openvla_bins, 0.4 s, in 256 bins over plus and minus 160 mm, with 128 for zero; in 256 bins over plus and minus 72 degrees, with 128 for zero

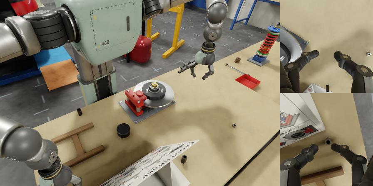R -261 348 578, 0 79 61, -96 16 -21, 26, tips 0 -26 145, 23 102 130, 0 17 145, -23 100 131. L 317 -91 872, 0 73 68, 91 28 -30, 31, tips 0 25 145, 23 -102 129, 0 -23 147, -23 -103 129. Base. Camera 707, 1 -74 -67

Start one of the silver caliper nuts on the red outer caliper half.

129 128 128 128 128 128 56 128 130 129 128 129 128 128 132 130 128 129 127 128 128 128 128 128 128 63 128 128 128 128 128 128 128 128 128 128 128 128 128 128 128
